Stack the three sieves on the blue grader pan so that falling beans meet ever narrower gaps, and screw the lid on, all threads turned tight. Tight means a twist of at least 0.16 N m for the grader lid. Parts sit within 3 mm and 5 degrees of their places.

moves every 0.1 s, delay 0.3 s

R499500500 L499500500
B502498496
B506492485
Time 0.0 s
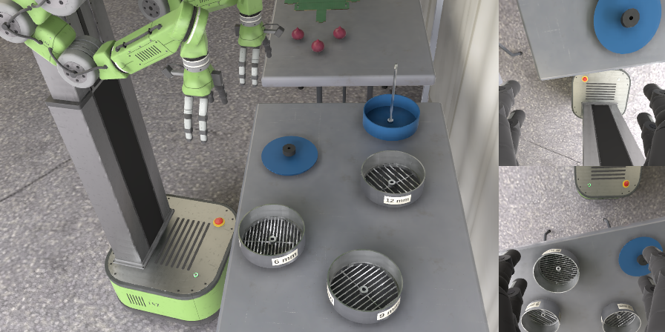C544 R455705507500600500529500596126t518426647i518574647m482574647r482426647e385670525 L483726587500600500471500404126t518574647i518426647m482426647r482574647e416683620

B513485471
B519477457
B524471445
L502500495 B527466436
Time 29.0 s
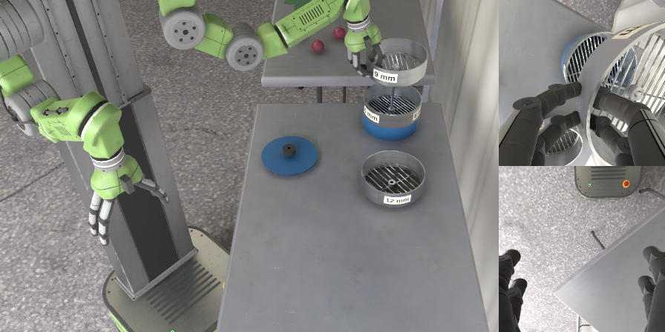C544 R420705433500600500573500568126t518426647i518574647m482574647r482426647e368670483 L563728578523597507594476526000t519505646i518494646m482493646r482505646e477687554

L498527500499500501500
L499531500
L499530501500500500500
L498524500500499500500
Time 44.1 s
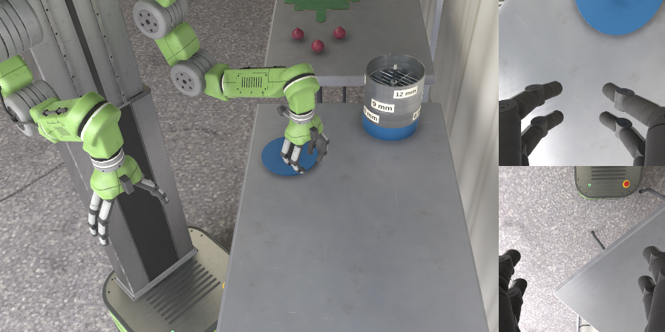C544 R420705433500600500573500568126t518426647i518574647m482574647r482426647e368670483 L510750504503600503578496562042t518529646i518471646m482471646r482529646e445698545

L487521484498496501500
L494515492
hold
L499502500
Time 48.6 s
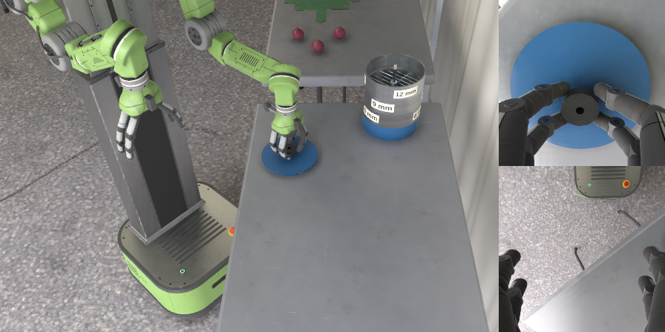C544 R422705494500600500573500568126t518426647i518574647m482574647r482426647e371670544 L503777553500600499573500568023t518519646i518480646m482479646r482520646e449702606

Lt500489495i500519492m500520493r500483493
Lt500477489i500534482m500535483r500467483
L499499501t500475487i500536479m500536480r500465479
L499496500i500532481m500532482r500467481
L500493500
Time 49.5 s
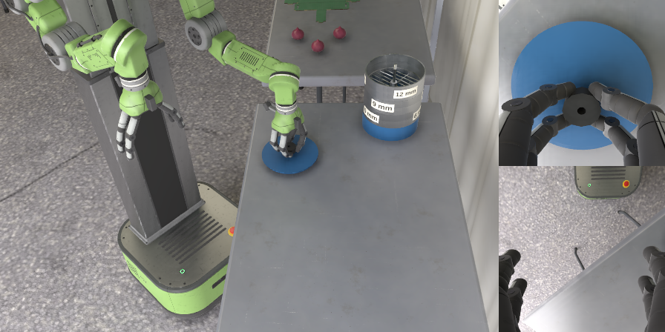C544 R423705494500600500573500568126t518426647i518574647m482574647r482426647e371670544 L503775553500600499573500568012t519514645i518486645m482485645r482514645e448702606

L499470501t499473485i500538475m500538477r500462476
L499471501t499470482i500542470m500541472r500459471
L499475500t499469480i500543468m500543470r500457469
L499485500
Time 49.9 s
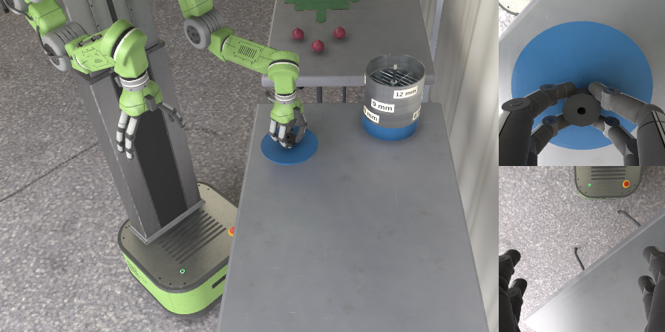C544 R422705494500600500573500568126t518426647i518574647m482574647r482426647e371670544 L503764553501600499573500568012t519514645i518486645m482485645r482514645e448701607

L500494500t498469481
hold
hold
L500493501500496500500
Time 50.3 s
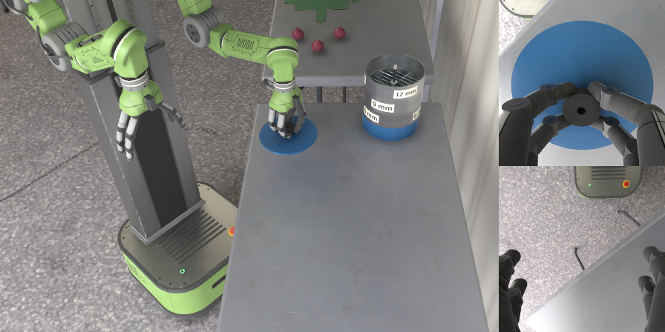C544 R422705494500600500573500568126t518426647i518574647m482574647r482426647e371670544 L503757553500600499573500568011t520513644i518486645m482485645r482513645e448700607

L501485501500491500500
L504472502500482500500
L509463505500474500500
L518457508500468500500
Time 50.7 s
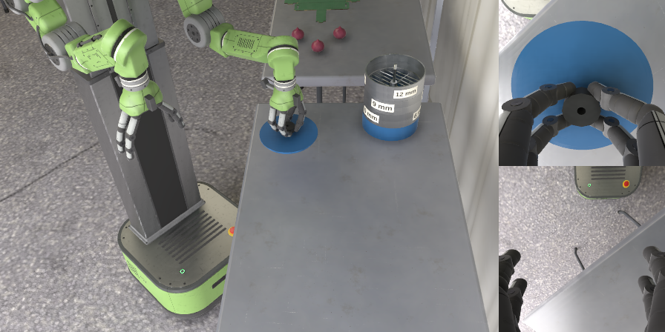C544 R423705494500600500573500568126t518426647i518574647m482574647r482426647e371670544 L503754553500600499569500573011t520513644i518486645m482485645r482513645e448699607

L527457510500465500500
L535461512500464500500
L540466514500464501500
L544470515500463501500
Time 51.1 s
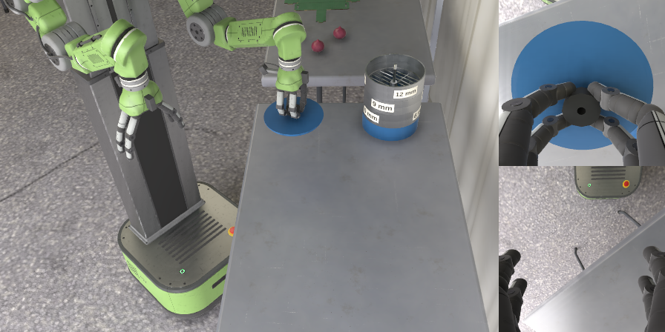C544 R422705494500600500573500568126t518426647i518574647m482574647r482426647e371670544 L511737556501600499530501595011t520513644i518486645m482485645r482513645e453696603

L546473516501464500500
L546477517501464500500
L547480518500464499500
L548483518500464499500t498470481i501544468m501543470r501458469
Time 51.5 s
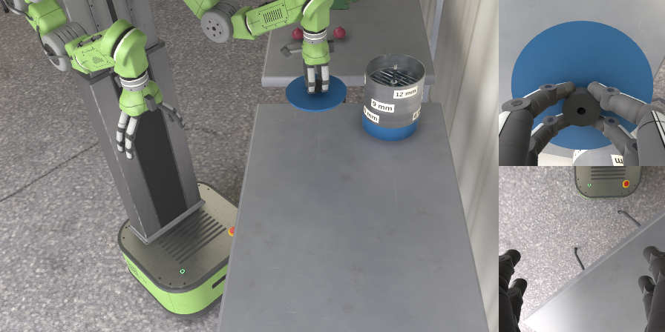C544 R423705494500600500573500568126t518426647i518574647m482574647r482426647e371670544 L529724563500600499477500597011t520513644i518486645m482485645r482513645e466690597

L549485517500464499500i501544468m501543470r501458469
L549487517500464499500i501544468m501543470r501458469
L549489517500465499500t498470482i501544468m501543470r501458470
L550492518500465499500i501544468m501543470r501458470
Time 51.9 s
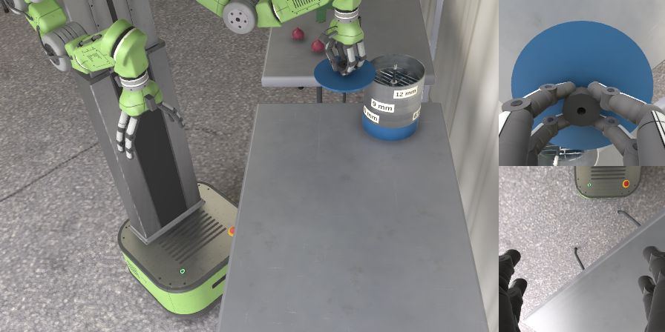C544 R423705494500600500573500568126t518426647i518574647m482574647r482426647e371670544 L550717571500600500429500571011t519513644i518486645m482485645r482513645e483683595

L549496518500465499500i501544468m501543470r501458470
L545502516500467499500i501544468m502543470r502458469
L538508513500471499500i502544468m502543470r502458470
L523511508500479498500i502544468m502543470r502458470
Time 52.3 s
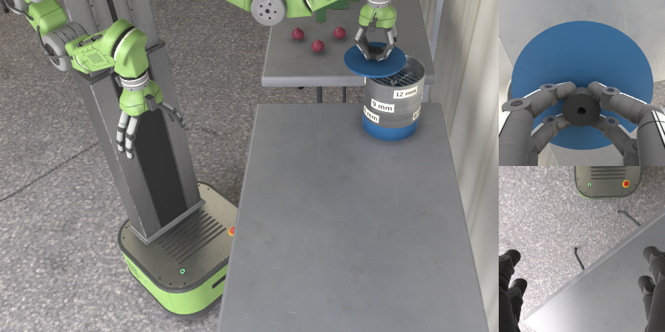C544 R423705494500600500573500568126t518426647i518574647m482574647r482426647e371670544 L572715580499600500403499525011t519513644i518486645m482485645r482513645e502678595

L509511503500487498500i502544468m502543470r502458470
L501506500500494498500i502544468m502543470r502458470
Li502544468m502543470r502458470
Li502544468m502543470r502458470
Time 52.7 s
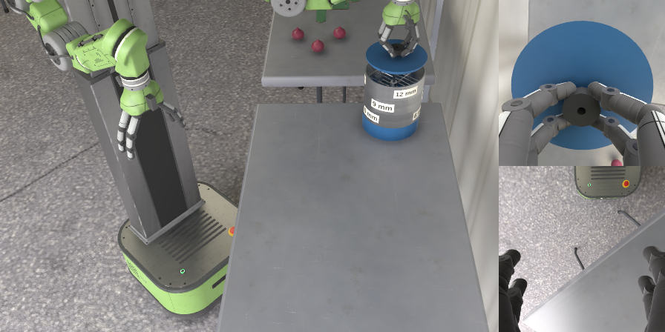C544 R423705494500600500573500568126t518426647i518574647m482574647r482426647e371670544 L584720584499600500400499492011t519513644i518486645m482485645r482513645e510675597

L498499500i502544468m502543470r502458470
Li502544468m502543470r502458470
Li502544468m502543470r502458470
L498498500i502544468m502543470r502458470
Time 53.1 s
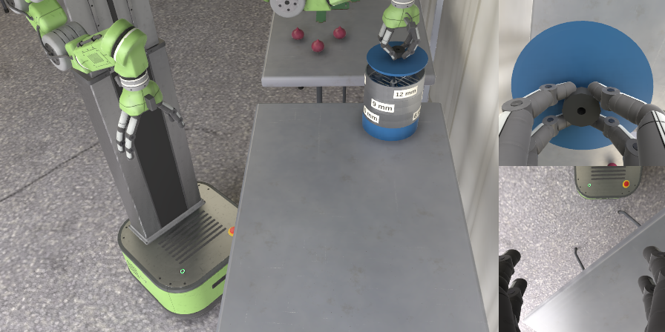C544 R423705494500600500573500568126t518426647i518574647m482574647r482426647e371670544 L584720584500600500400500490011t519513644i518486645m482485645r482513645e509675597

L497498499i502544468m502543470r502458470
Li502544468m502543470r502458470
Li502544468m502543470r502458470
Li502544468m502543470r502458470
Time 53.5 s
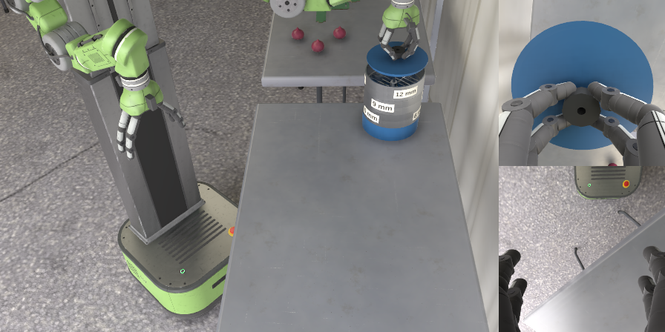C544 R423705494500600500573500568126t518426647i518574647m482574647r482426647e371670544 L584720584500600500400500491011t519513644i518486645m482485645r482513645e509675597

Li502544468m502543470r502458470
L498499500i502544468m502543470r502458470
L498501500i502544468m502543470r502458470
L497503499i502544468m502543470r502458470
L497504499i502544468m502543470r502458470
L498504499499500500500i502544468m503543470r502458470
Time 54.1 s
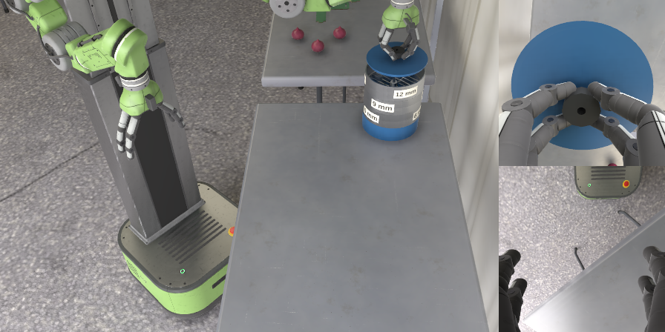C544 R423705494500600500573500568126t518426647i518574647m482574647r482426647e371670544 L583720584500600500400500491011t519513644i518486645m482485645r482513645e509676597

L498504500i502544468m503543470r503458470
L498504500i503544468m503543470r503458470
L498504500t497470482i503544468m503543470r503458470
L499504500i503544468m503543470r503458470
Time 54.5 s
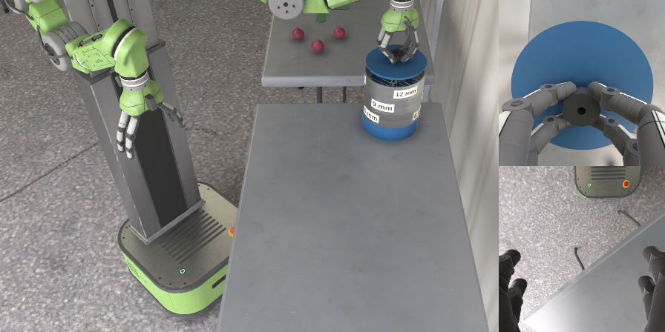C544 R423705494500600500573500568126t518426647i518574647m482574647r482426647e371670544 L583723583500600500400500491011t519513644i518486645m482485645r482513645e508677597

L499503500i503544468m503543470r503458470
L499503500i503544468m503543470r503458470
L498504500i503543468m503543470r503458470
L498504500i503543468m503543470r503458470
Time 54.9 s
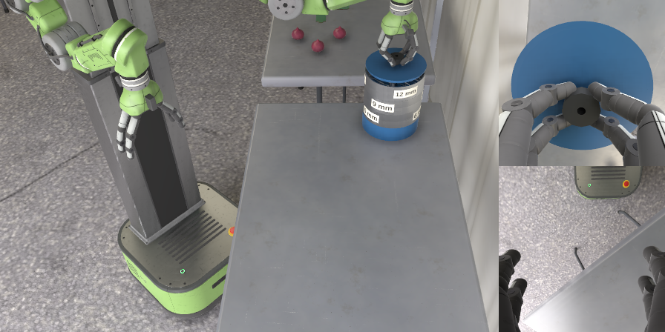C544 R423705494500600500573500568126t518426647i518574647m482574647r482426647e371670544 L583725583500600499400500491011t519513644i518486645m482485645r482513645e508677597

L499504500i503544468m503543470r503458470
L499502500i503544468m503543470r503458470
L499500500i503543469m503543470r503458470
Li503543469m503543470r503458470
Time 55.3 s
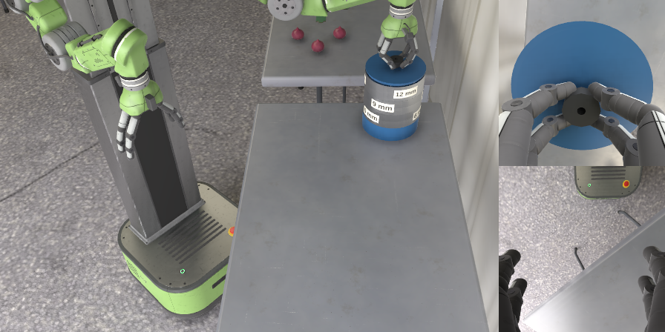C544 R423705494500600500573500568126t518426647i518574647m482574647r482426647e371670544 L583728583500600499400500491011t519513644i518486645m482485645r482513645e508678597

Li503543469m503543470r503458470
Li503543469m503543470r503458470
Li503543469m503543470r503458470
Lt498471482i503542470m503542471r503459471
L499501500500506500500t498476487i503535478m504535479r503466479
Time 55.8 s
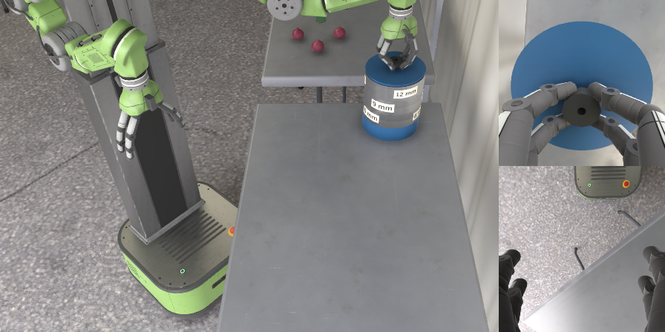C544 R423705494500600500573500568126t518426647i518574647m482574647r482426647e371670544 L583728583500600499400500491011t519514645i518486645m482485645r482513645e508678597

L499501500500515500500t498482491i504529484m504528485r504473485
L499501500500531500500t498485494i504524488m504523489r504477489
L499501500500548500500t498487495i504521490m504520491r504480491
L498501500500557500500t498488496i504518492m504517493r504482492
L498502500501559500500t498489496i504516493m504515494r504483493
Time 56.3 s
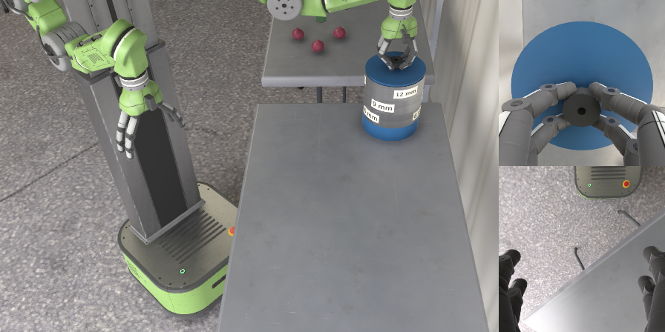C544 R422705494500600500573500568126t518426647i518574647m482574647r482426647e371670544 L583728583501600500401501515012t519514645i518486645m482485645r482514645e508677597

L498502500501559500500t498490496i504515494m504514495r504484494
L498502500500559500500i505514494m505513495r505485494
L498502500500560500500i505514494m505513495r505485494
L498502500500560500500t499491496i505513494m505512495r505486494
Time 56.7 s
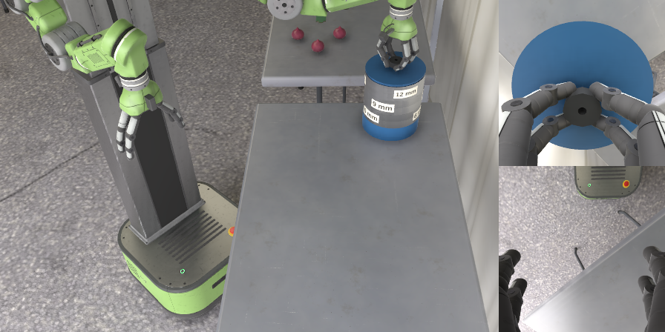C544 R422705494500600500573500568126t518426647i518574647m482574647r482426647e371670544 L583728583500600500446500584013t519515645i518486645m482485645r482515645e508677597

L498502500500559500500i505513494m505512495r505486494
L498502500500559500500t499491497i505513495m505512496r505487495
L498502500500560500500i505513495m505512495r505487495
L498502500500560500500i505513495m505512495r505487495
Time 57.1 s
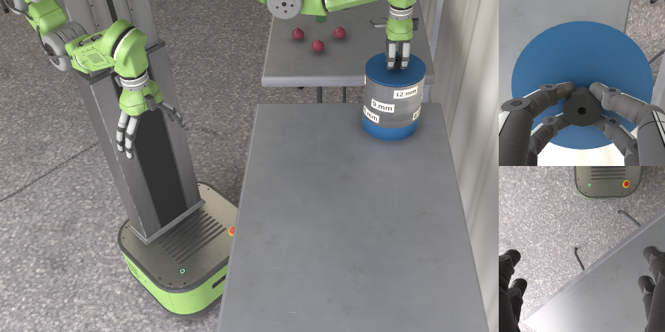C544 R423705494500600500573500568126t518426647i518574647m482574647r482426647e371670544 L583728583500600500530500595014t519515645i518486645m482485645r482515645e508676597

L498502500500559499500i505513495m505512496r505487495
L498502500500559499500i505513495m505512496r505487495
L498502500501559500500i505513495m505512496r505487495
L498502500501560500500i505513495m505512495r505487495
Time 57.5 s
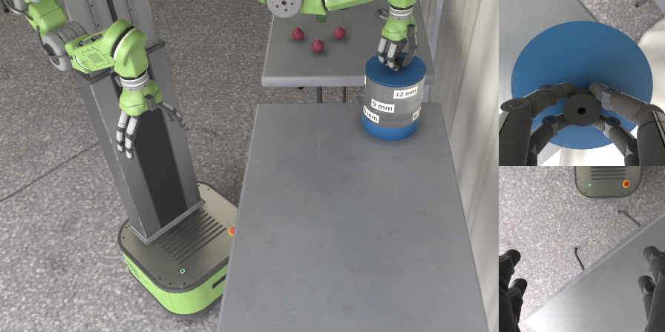C544 R423705494500600500573500568126t518426647i518574647m482574647r482426647e371670544 L583728583501600499592500538014t519515645i518485645m482485645r482515645e507676597

L498502500500560500500i505513495m505512495r505487495
L498502500500559500500i505513495m505512496r505487495
L498502500500559500500i505513495m505512496r505487495e499500500
L498502500500560500500i505513495m505512496r505488495
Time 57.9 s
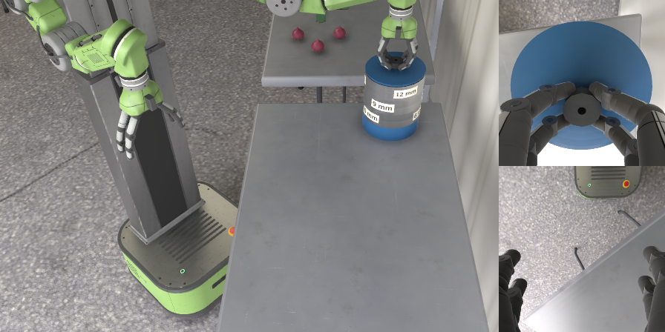C544 R423705494500600500573500568126t518426647i518574647m482574647r482426647e371670544 L583728583501600500588499453014t519515645i518485645m482484645r482515645e507674597

L498502500500560500500i505513495m505512496r505488495
L498502500501559500500i505513495m505512496r505488495
L498502500501559500500i505513495m505512495r505488495
L499502500500558500500i505513495m505512495r505488495
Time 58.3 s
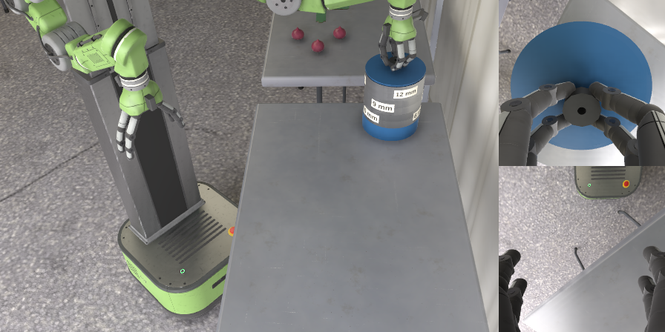C544 R423705494500600500573500568126t518426647i518574647m482574647r482426647e371670544 L583728583501600499521499402014t519515645i518485645m482484645r482515645e507673597

L499502500500540500500i505513495m505512496r505488496
L498502500500517500500i505513495m505512496r505488496
Li505513495m505512496r505488496
Li505513495m505512496r505488496
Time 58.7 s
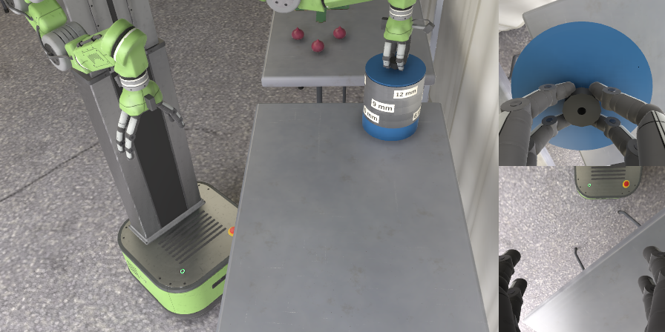C544 R422705494500600500573500568126t518426647i518574647m482574647r482426647e371670544 L583728583501600500448500415013t519515645i518485645m482484645r482515645e507672597

Lt499493497i503511496m503510496r503489496
L499502500500499501500t499497499i502505499m502504499r502495499
L499501500500497501500t500501500i500499500m500499500r500501500
L498500500500496500500t500501500
L498500500500495500500t500502500i500498500m500499500r500502500
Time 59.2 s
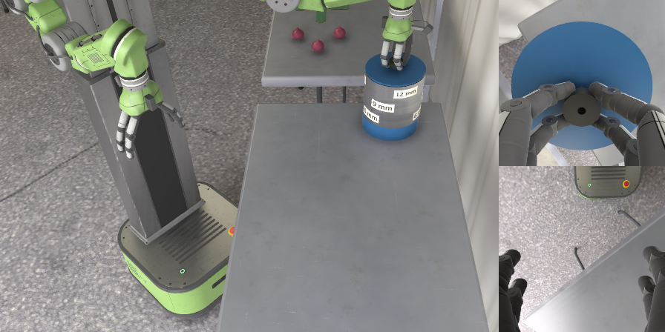C544 R423705494500600500573500568126t518426647i518574647m482574647r482426647e371670544 L583728583501600500445500417014t519515645i518485645m482484645r482515645e507672597

L499499500500490500500t500502500i500498500m500498500r500502500
L498498500500483500500t500505500i500495500m500496500r500505500
L498497500500469500500t500506500i500493500m500493500r500507500
L498498500500453500500t500505501i500493501m500494501r500508501
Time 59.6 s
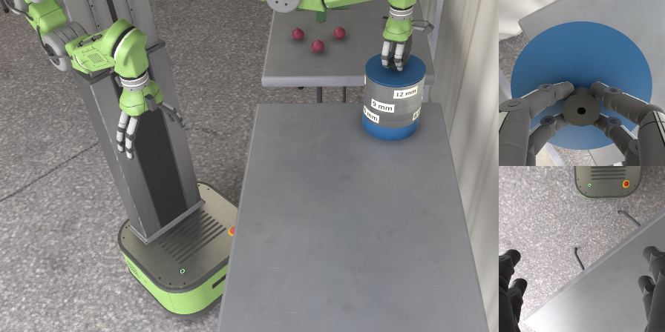C544 R423705494500600500573500568126t518426647i518574647m482574647r482426647e371670544 L583728583500600500449500414017t519517646i518483646m482482645r482517645e507671597

L499499501500445500500i500494501m500497501r500504501
L499499501500443500500t499502501i500498501
L499498500500442500500
L498499500500442500500i500501500
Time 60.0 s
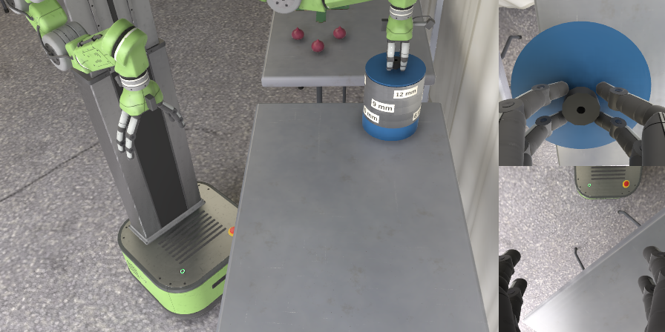C544 R423705494500600500573500568126t518426647i518574647m482574647r482426647e371670544 L583728583500600500493500400030t519523646i518477646m482476646r482523646e507672597

L498499500500442500500
L498499500500442500500
L499499500500443500500
L499499500500443500500
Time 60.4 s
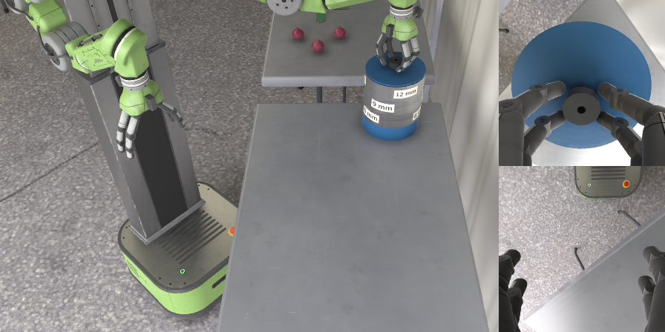C544 R423705494500600500573500568126t518426647i518574647m482574647r482426647e371670544 L583728583500600500578500437034t518524647i518475647m482475646r482525646e507674597

L499498500500442500500
L498498500500442500500
L498499500500443500500
L499499500500443500500
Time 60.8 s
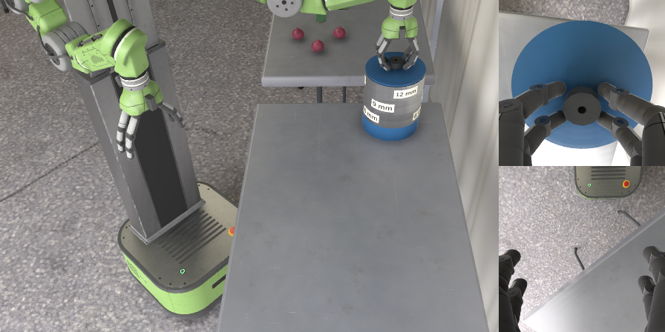C544 R423705494500600500573500568126t518426647i518574647m482574647r482426647e371670544 L583728583500600500600500507033t518524647i518475647m482475646r482525646e508675597

L499499500500442500500
L499499500500442500500
L498500500499442500500
L498498500499442500500
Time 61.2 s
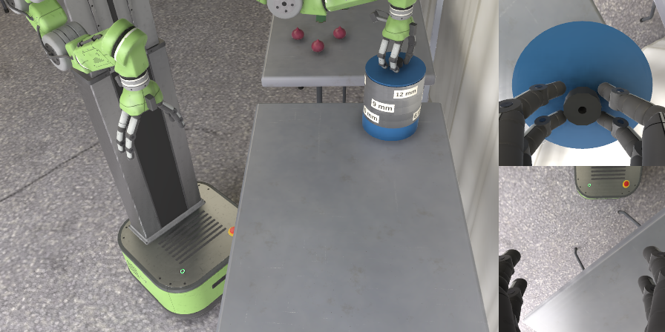C544 R423705494500600500573500568126t518426647i518574647m482574647r482426647e371670544 L583728583500600500560500580033t518524647i518475647m482475646r482525646e508676597

L498498501500443500500
L499499501500443500500
L499499500500442500500
L498499500500442500500
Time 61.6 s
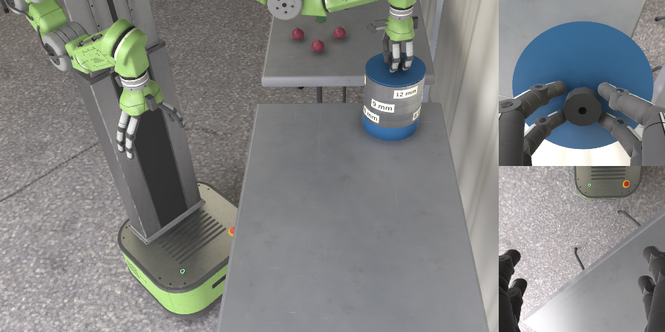C544 R423705494500600500573500568126t518426647i518574647m482574647r482426647e371670544 L583728583500600499467501594033t518524647i518475647m482475646r482525646e508677597

L498499500500443500500
L499498500500444500500
L499498500500462500500
L498499500499484500500
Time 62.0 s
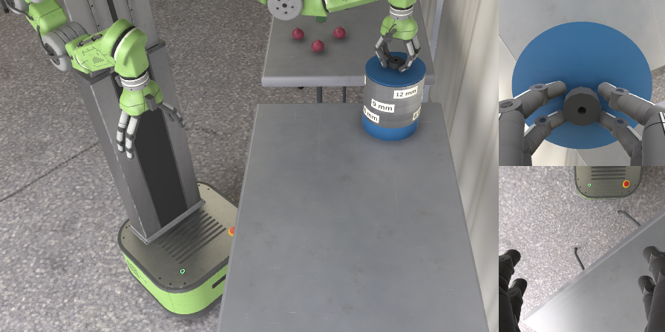C544 R423705494500600500573500568126t518426647i518574647m482574647r482426647e371670544 L583728583500600500411500546033t518524647i518475647m482475646r482525646e508677597

hold
hold
L499499501500502499500t500498500i500502500m500501500r500499500
L499499501501503499500t500494500i500505500m500505500r500495500
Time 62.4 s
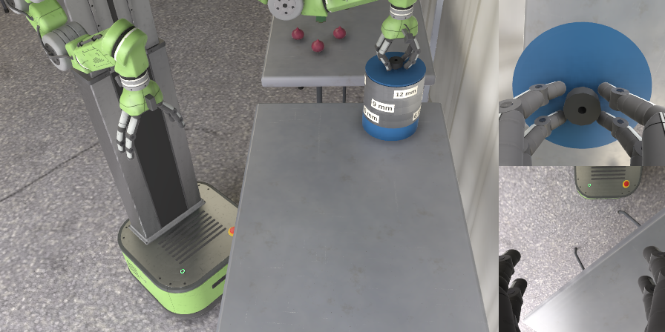C544 R423705494500600500573500568126t518426647i518574647m482574647r482426647e371670544 L583728583500600500400500492033t518524647i518475647m482475646r482525646e508677597

L498499501501503500500i500505500
L498499500500503500500t500494500i500505500m500505500r500495500
L499499500500504500500t500494500i500505500m500505500r500495500
L499499500500506500500t500494500i500505500m500505500r500495500
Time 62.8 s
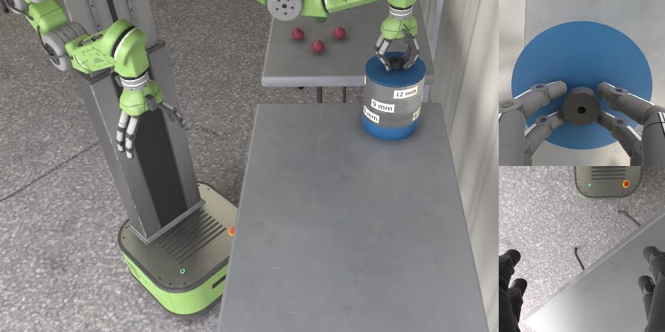C544 R423705494500600500573500568126t518426647i518574647m482574647r482426647e371670544 L583728583500600500400500494027t518521647i518478647m482478647r482523646e508678597

L499498500500511500500t500500499i500502500m500505500r500495500
L499499500500519500500t500497499i500502499m500501500r500499500
L499499500500535500500t500493497i500509496m500507497r500493497
L498499500500549499500t500489496i500514495m500512495r500488495
